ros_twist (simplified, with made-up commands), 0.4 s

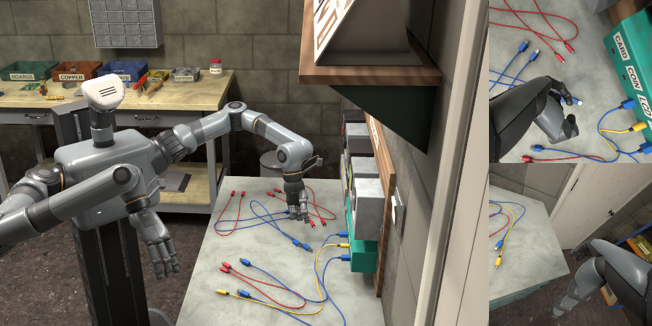R 503 -50 201, 0 0 -100, 100 0 0, 96, tips 17 -13 122, 29 106 123, 6 107 125, -18 107 121. L 483 463 99, 74 -36 -57, 46 -34 82, 8, tips 17 -29 108, 25 -63 109, 6 -44 74, -13 -40 67. Base. Camera 1508 -472 1002, -74 51 -45, 58 82 -3

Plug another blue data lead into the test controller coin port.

right_twist: {linear: {x: 0.000, y: 0.000, z: 0.000}, angular: {x: 0.00, y: 0.00, z: 0.00}}
right_gripper: {position: 0.096}
right_thumb: {thumb_x: 0.000, thumb_y: 0.000, thumb_z: 0.000}
right_index: {index_x: 0.000, index_y: 0.000, index_z: 0.000}
right_middle: {middle_x: 0.000, middle_y: 0.000, middle_z: 0.000}
right_ring: {ring_x: 0.000, ring_y: 0.000, ring_z: 0.000}
left_twist: {linear: {x: 0.016, y: 0.012, z: -0.034}, angular: {x: 1.11, y: 0.44, z: -0.86}}
left_gripper: {position: 0.009}
left_thumb: {thumb_x: 0.000, thumb_y: 0.000, thumb_z: 0.000}
left_index: {index_x: 0.000, index_y: 0.000, index_z: 0.000}
left_middle: {middle_x: 0.000, middle_y: 0.000, middle_z: 0.000}
left_ring: {ring_x: 0.000, ring_y: 0.000, ring_z: 0.000}
cmd_vel: {linear: {x: 0.000, y: 0.000}, angular: {z: 0.000}}
